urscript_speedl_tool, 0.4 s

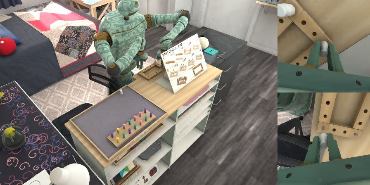R -10 971 1370, 0 100 0, 93 0 -36, 17. L 184 1006 1438, 0 100 1, 99 0 -16, 17. Base. Camera 1050, -1 67 74, 100 2 0

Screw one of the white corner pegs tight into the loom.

speedl(in_tool([0.010, 0.003, 0.038, -0.01, 0.00, -0.04]), a=5) # right
rq_move(238) # right
speedl(in_tool([-0.001, -0.001, 0.000, 0.00, 0.00, 0.00]), a=5) # left
rq_move(239) # left
set_base([0.000, 0.000, 0.000])
